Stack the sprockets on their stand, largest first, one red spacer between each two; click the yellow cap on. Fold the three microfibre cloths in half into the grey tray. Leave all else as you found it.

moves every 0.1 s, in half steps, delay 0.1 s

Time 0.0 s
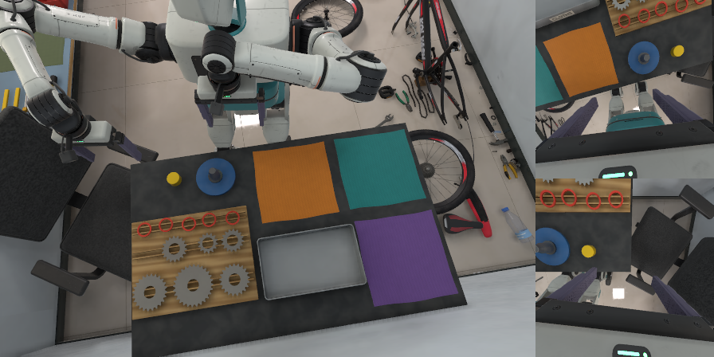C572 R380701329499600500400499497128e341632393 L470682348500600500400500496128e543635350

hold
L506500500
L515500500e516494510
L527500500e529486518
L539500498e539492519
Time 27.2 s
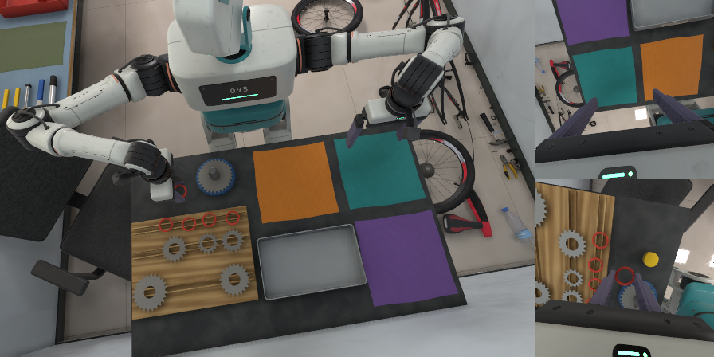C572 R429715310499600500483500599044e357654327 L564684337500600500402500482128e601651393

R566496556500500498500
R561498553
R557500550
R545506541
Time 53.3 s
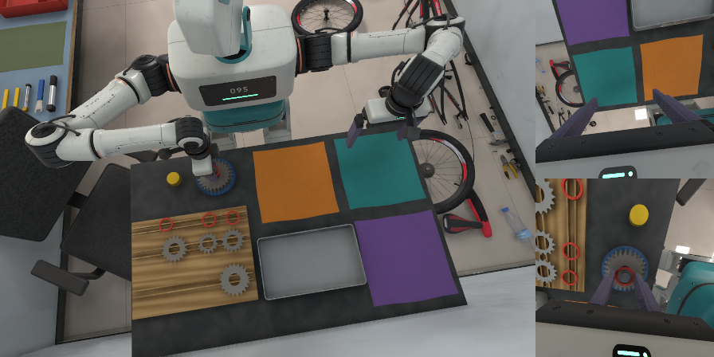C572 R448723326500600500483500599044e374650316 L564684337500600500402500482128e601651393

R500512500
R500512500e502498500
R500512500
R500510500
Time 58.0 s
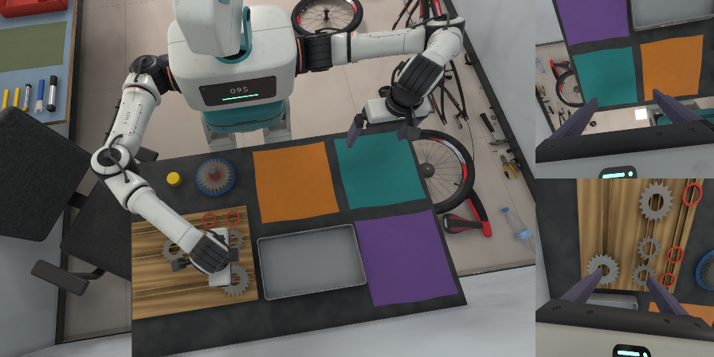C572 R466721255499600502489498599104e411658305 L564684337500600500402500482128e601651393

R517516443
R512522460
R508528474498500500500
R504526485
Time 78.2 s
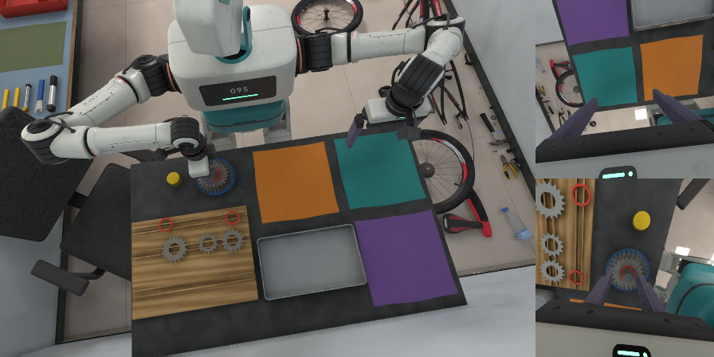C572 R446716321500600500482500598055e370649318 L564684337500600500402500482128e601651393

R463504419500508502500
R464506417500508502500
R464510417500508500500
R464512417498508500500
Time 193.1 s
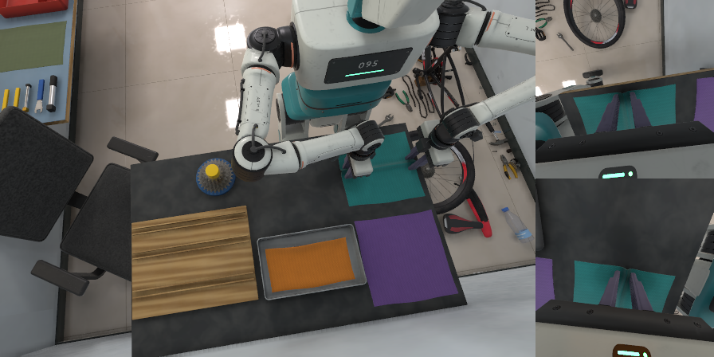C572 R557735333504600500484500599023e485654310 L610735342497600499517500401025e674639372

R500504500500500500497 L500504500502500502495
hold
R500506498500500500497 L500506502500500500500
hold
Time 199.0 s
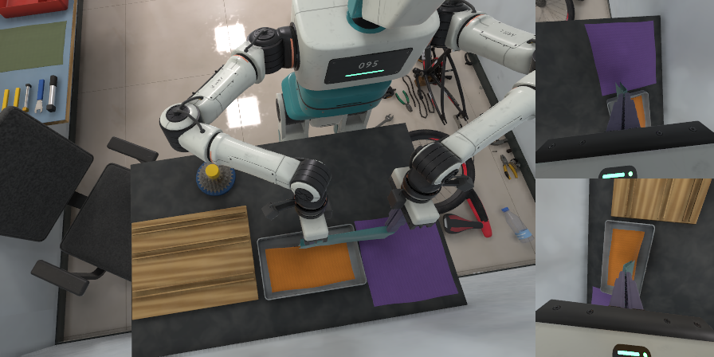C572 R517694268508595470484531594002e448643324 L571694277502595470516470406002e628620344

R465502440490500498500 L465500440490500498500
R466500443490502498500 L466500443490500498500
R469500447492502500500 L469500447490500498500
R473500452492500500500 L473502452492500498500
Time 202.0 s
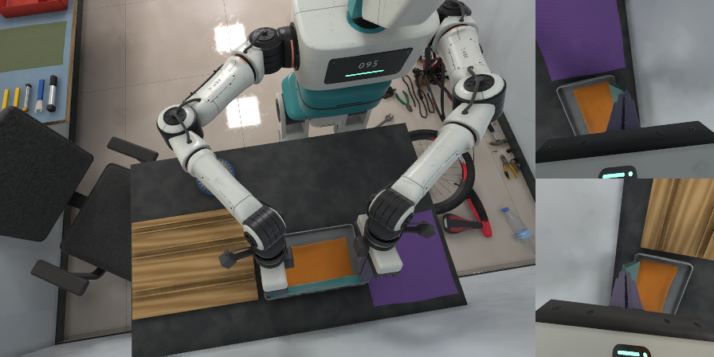C572 R500696240510590457485544589002e445647325 L554696250504590457515457411002e600633336

R500524502 L500522500
R500526502 L500526502
R499528504 L499528504
R499530506 L499528506
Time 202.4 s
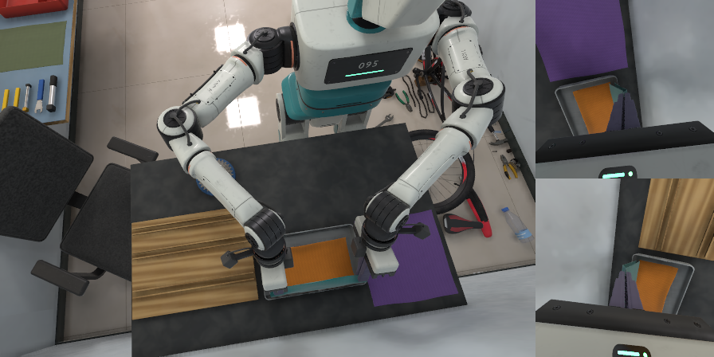C572 R500702241510590457485544589002e444649325 L554702250504590457515457411002e601635335

R498528510 L498528510
R497524516 L497526516
R496522520 L496522520
R496520522 L496520522
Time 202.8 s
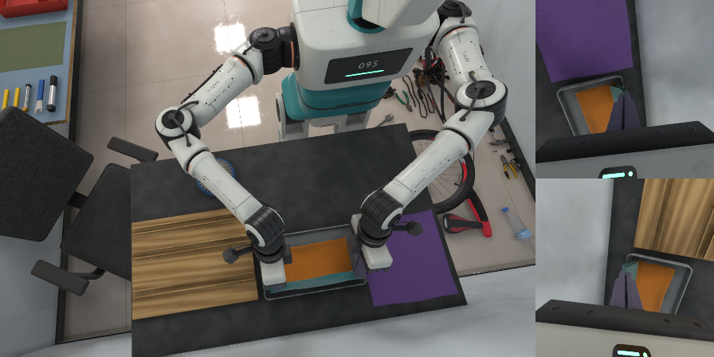C572 R500707244510590457485544589002e442652327 L553707253504590457515457411002e603636335

R495520524 L496520522
R495520524502500500500 L495520524
R497520524 L495518524502500500500e507490503
R497520524502500500500 L498518522
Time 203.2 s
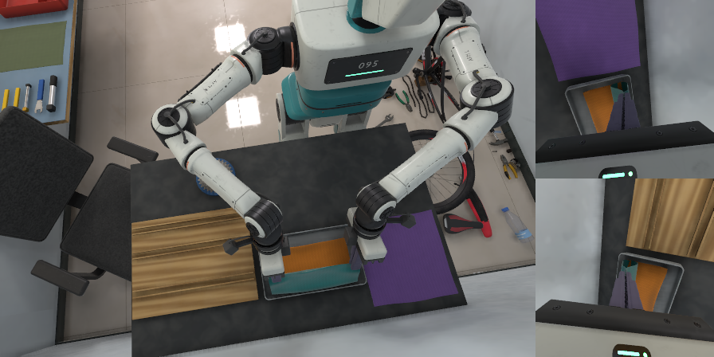C572 R499712249510590458485543589002e439653330 L552712258504590457515457411002e605634335

R496520522502500500500 L498518522502500500500
R496520522502500500500 L495520524502500500500
R496520522502500500500 L496520522502500500500
R496520522502500500500 L496520522502500500500
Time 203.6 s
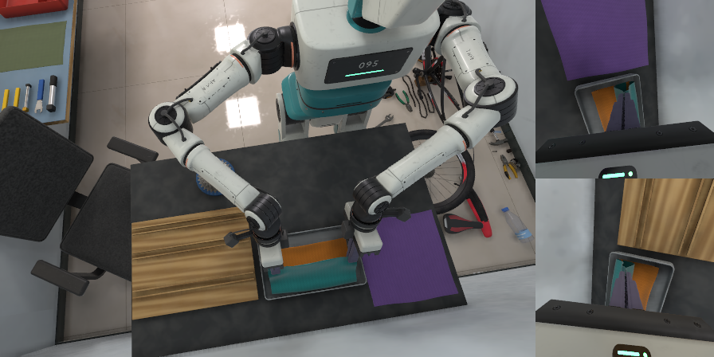C572 R498716254510591459485542589002e436655332 L552716263504591458515458411002e606634335

R496520522504500501500 L496522522504500501500
R496522522 L496522520
R498522520504500501500 L496522520504500501500
R496522520 L496522520
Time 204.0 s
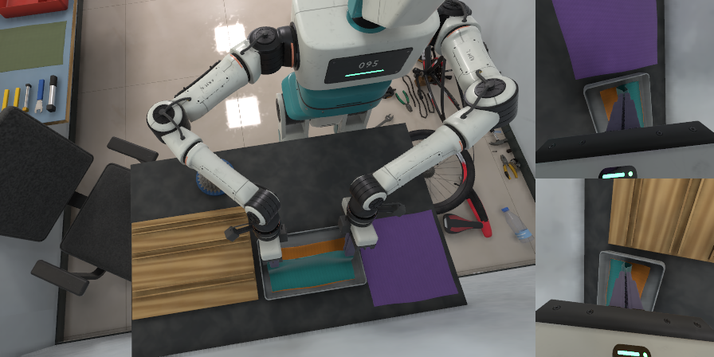C572 R498721258510592461485540590002e434656333 L551721267503592460516460410002e607635335

R496524520504500501500 L496524520504500501500
R496524520504500501500 L496524520504500501500
R497524518504500501500 L496524520504500501500
R497522516504500501500 L499522516504500501500
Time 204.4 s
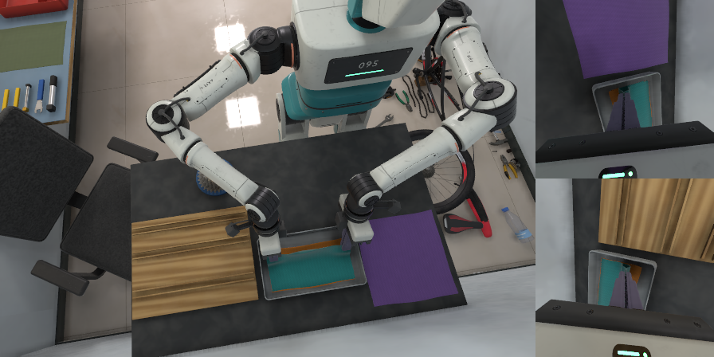C572 R497726263509593464485537592002e433657335 L550726272503593463516463408002e607636335

R499520516504500501500 L499520514504500501500
R499518514504500501500 L498518512
R498514510 L498514510502500500500
R499510506502500498500 L498510508
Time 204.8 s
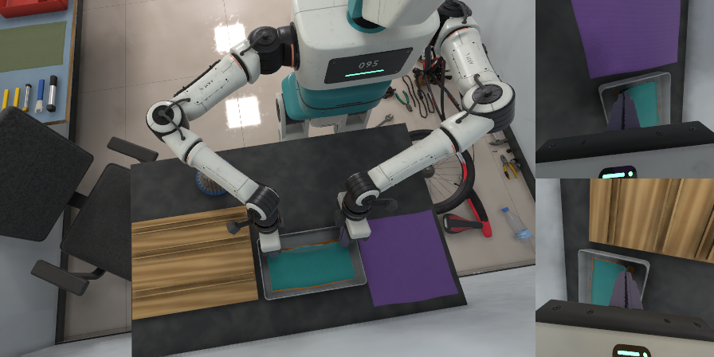C572 R496730266508594466484535592002e433658335 L550730274502594465516465408002e607638334

R499508506 L499506506502500500500
L499504504
hold
hold
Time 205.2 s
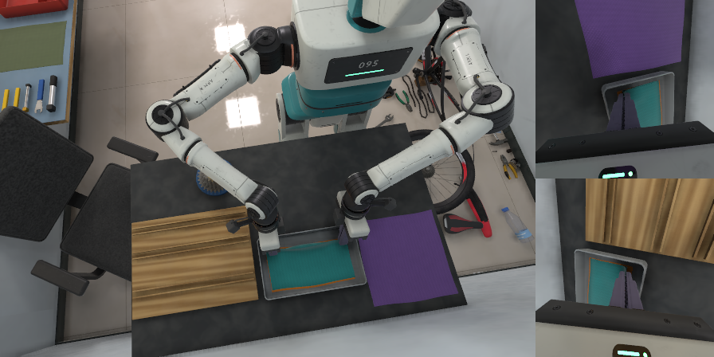C572 R496731266509594467485535593002e432659336 L549730275502594465516466407002e607638334

hold
hold
hold
hold
R500500500498500500500 L500502498498500500500
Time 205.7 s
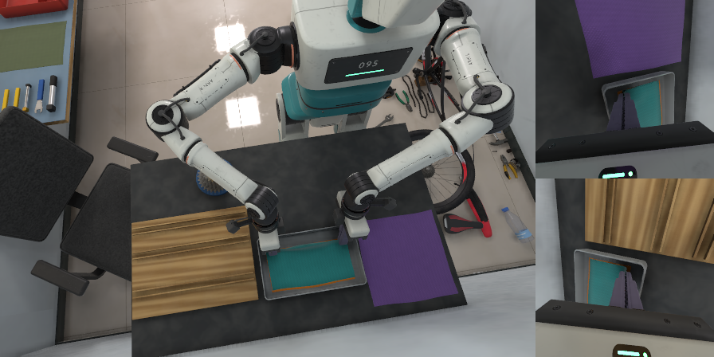C572 R496731266509594467485534593002e432659336 L549730275502594465516466407002e607638334

R500500500494500499500 L500502500494500499500
R498498498488500500500 L500502500488502498500
R496498497486498499500 L500500500486502497500
R498498500484500497500 L502500500486500497500
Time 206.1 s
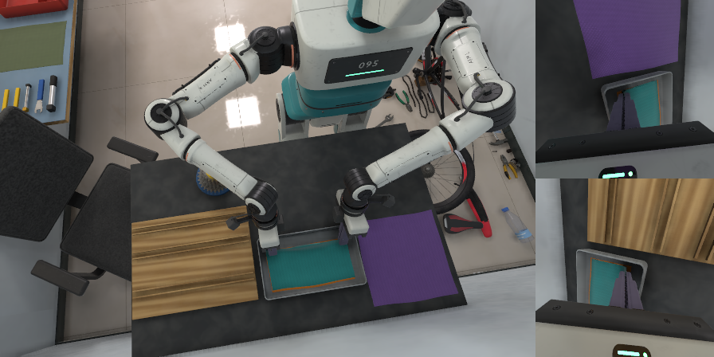C572 R496731266510591460484541590002e430659338 L550730275503591459515459410002e607636335

R498498500484500497500 L502500500486500497500
R498498500488500498500 L502500500488500498500e498500500
R498498500492500498500 L500498500490500498500
R498500500496500499500 Le502506498
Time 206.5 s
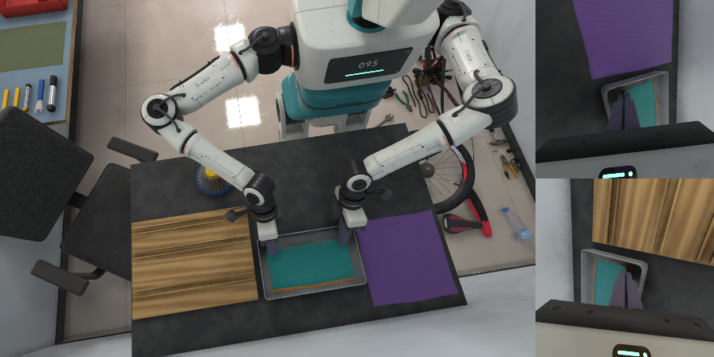C572 R496730266511587452485549586002e428660341 L550730275504587451514451414002e606634335

hold
hold
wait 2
R500498500500500500514 L500500500500500500514
hold
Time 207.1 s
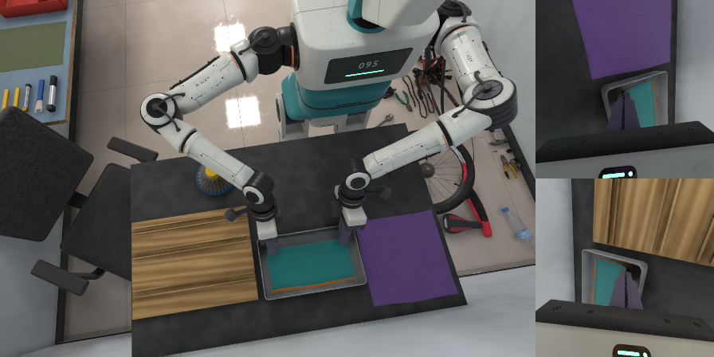C572 R496730266512587452485550585002e427660342 L549730275504587450514450414002e607635335

hold
hold
hold
L500500500
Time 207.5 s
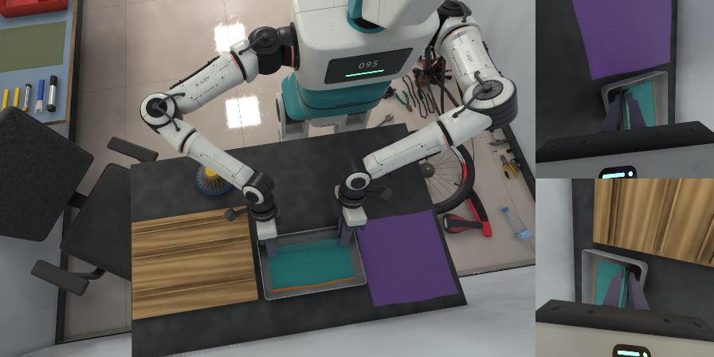C572 R496730266512587452485550586016e427660342 L550730275504587450514450414016e607635335

hold
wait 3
R500498500 L500498502
R500494502e498492502 L499494504
R497486507e497486504 L498486508
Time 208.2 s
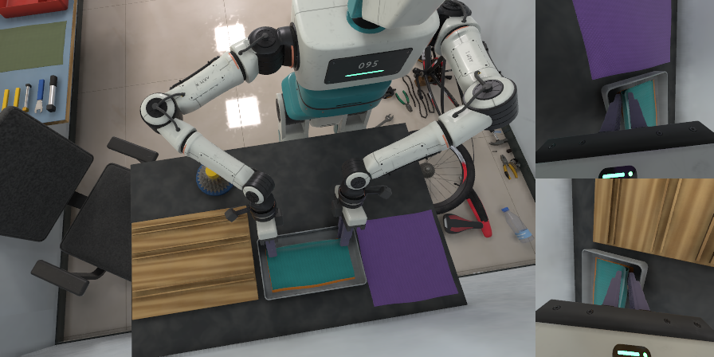C572 R496729266512587452485550585016e427660342 L550730276504587450514450414016e607635335

R498478512e495488507 L498478512
R497472516e492492511 L499472514
R497468518 L499468516
R499466516504500501500 L501466516504500499500
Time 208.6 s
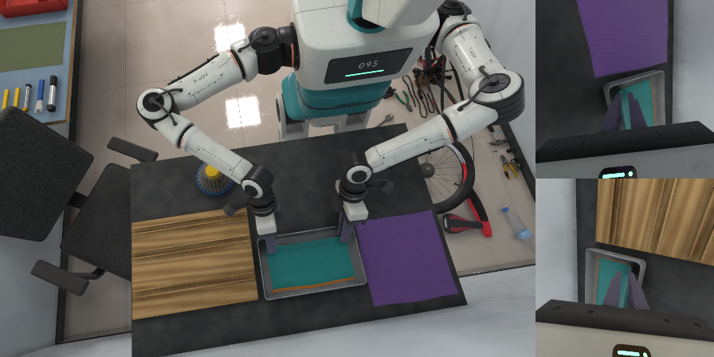C572 R495724270512587451485550585016e426657344 L549724279504587450514450415016e608630337

R505466515510500502500 L502466519510500500500
R510466514516500503500 L510466514516498501500
R512468512519500506500 L514468511520498504500
R512468511522500504500 L514470511522500504500
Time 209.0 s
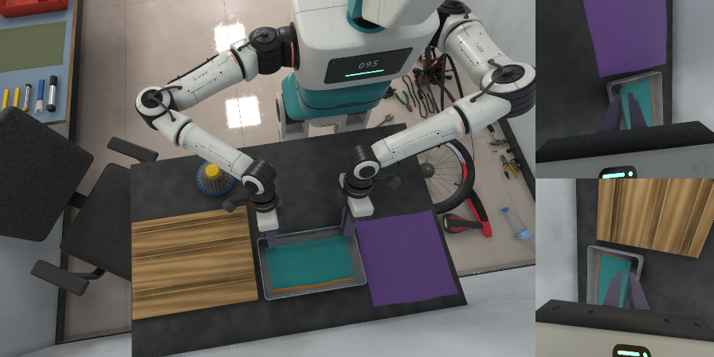C572 R497716273510591461484541590016e428655341 L551716282504591459515459410016e613628338

R513472509520500504500 L512472511520500504500
R511476508516500503500 L508476510516500503500
R507484505512500502500 L507484505512500502500
R503490505 L506492503508500500500
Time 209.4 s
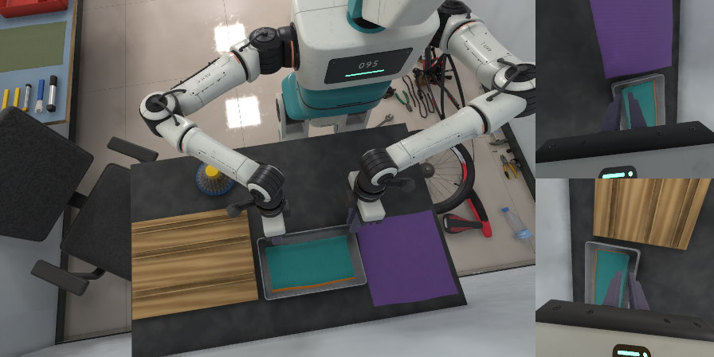C572 R499711275508596472484529594016e432652336 L553711284501596471516471406016e616628338

R502496500502500500500
L498500502500500500500
L500500500
hold
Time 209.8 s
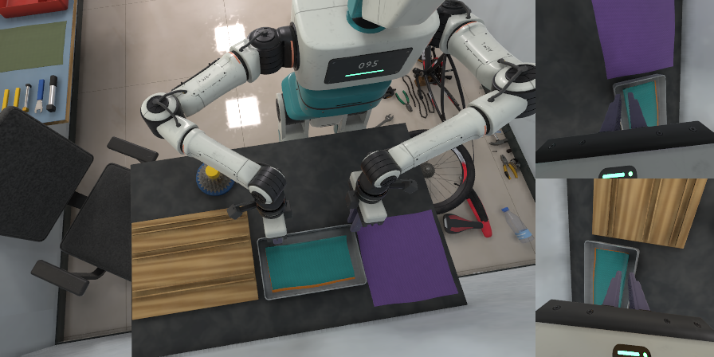C572 R499710275508596473484528595016e433651335 L553711284501596472516472405016e616628338

hold
hold
R506500499 L507500497
R515502499502500500500 L515500497502500500500
R525502495504500501500 L525502495504500501500
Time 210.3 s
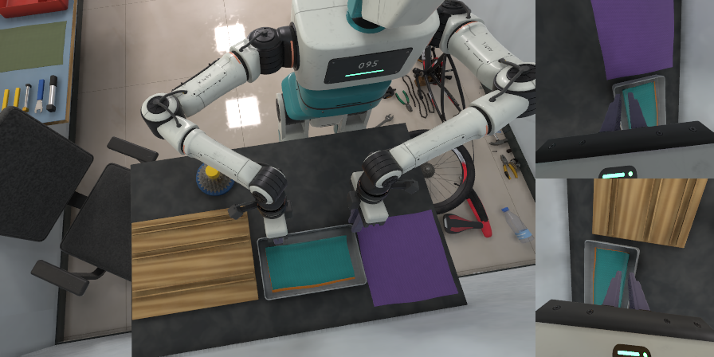C572 R501711274508596474484527595016e434651334 L555711284501596473516473405016e618628338

R536502493504500501529 L534504492504500501529
R546502493504500501500 L547504491504500501500
R555502490506500501500 L555502490506500501500
R567504489508500502500 L565502488508500502500
